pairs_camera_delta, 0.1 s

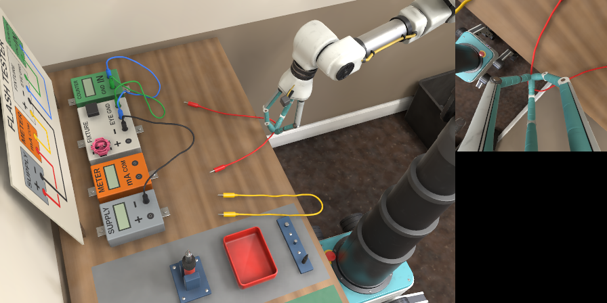R 131 -61 1198, -22 62 75, -53 -72 44, 0, tips 0 -5 200, 5 3 200, -3 3 200. Base. Camera 981, 5 -55 -84

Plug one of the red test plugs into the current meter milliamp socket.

position x=+0 y=+0 z=+0 grip=+25 thumb thumb_x=+0 thumb_y=+22 thumb_z=-9 index index_x=-27 index_y=-15 index_z=-14 middle middle_x=+24 middle_y=-16 middle_z=-14 | base forward=+0 left=+0 turn_left=+0.0
